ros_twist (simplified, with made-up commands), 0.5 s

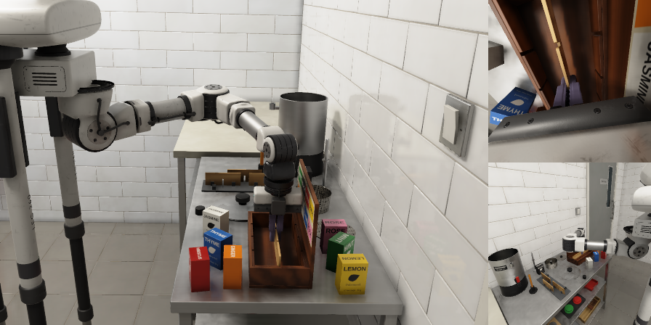R 700 -115 53, -1 0 -100, 100 -2 -1, 4. Base. Camera 590 -1136 607, 3 94 -34, 100 -2 2

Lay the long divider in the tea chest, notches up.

twist: {linear: {x: 0.000, y: -0.002, z: -0.024}, angular: {x: 0.00, y: -0.01, z: 0.01}}
gripper: {position: 0.000}
cmd_vel: {linear: {x: 0.000, y: 0.000}, angular: {z: 0.000}}
